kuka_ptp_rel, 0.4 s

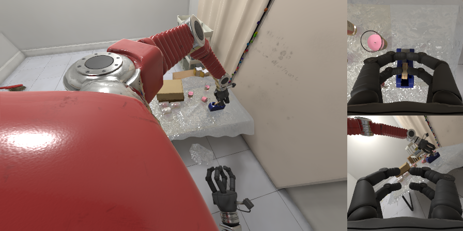R joints 28 18 -49 98 125 -32 13, 416 141 178, 20 97 13, 80 -9 -60, 16, tips 18 -16 131, 18 16 130, -18 16 130, -18 -16 130. L joints -64 127 39 63 122 -22 85, 690 547 74, 36 0 -93, -2 -100 -1, 0, tips 18 8 130, 18 -4 130, -18 -12 130, -18 12 130. Torso joints 50. Camera 207 71 697, 15 57 -81, 97 -25 0

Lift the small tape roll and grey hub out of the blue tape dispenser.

R: GRIP(16.5)
L: GRIP(22.6)
L: SET_thumb({thumb_x 0.0, thumb_y 12.9, thumb_z 2.0})
L: SET_index({index_x 0.0, index_y -17.7, index_z 2.1})
L: SET_middle({middle_x 0.0, middle_y -9.7, middle_z 1.9})
L: SET_ring({ring_x 0.0, ring_y 9.9, ring_z 1.4})
